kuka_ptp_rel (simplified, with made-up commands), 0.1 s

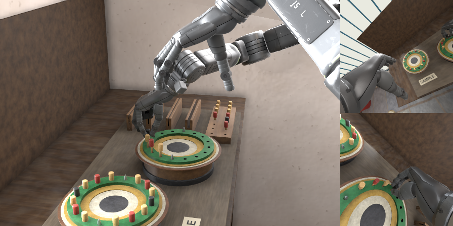R joints 62 20 -73 82 31 -68 56, 582 -37 119, 4 1 -100, 99 13 4, 5, tips 15 37 125, 24 55 125, 6 60 125, -10 41 61, -22 40 55. L joints 71 70 -38 121 75 -95 40, 414 319 394, 0 0 -100, -100 5 0, 96, tips 15 12 123, 21 -106 124, 4 -106 125, -13 -107 122, -28 -104 102. Torso joints 333. Base. Camera 347 998 620, 15 -91 -39, -99 -16 0

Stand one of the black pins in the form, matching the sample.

R: PTP_REL {A1 0.41, A2 0.22, A3 0.31, A4 0.62, A5 0.42, A6 -0.71, A7 -0.16}
R: GRIP(8.9)
R: SET_thumb({thumb_x 0.1, thumb_y -0.9, thumb_z 0.1})
R: SET_index({index_x 0.1, index_y 1.1, index_z 0.1})
R: SET_middle({middle_x 0.0, middle_y 1.3, middle_z 0.1})
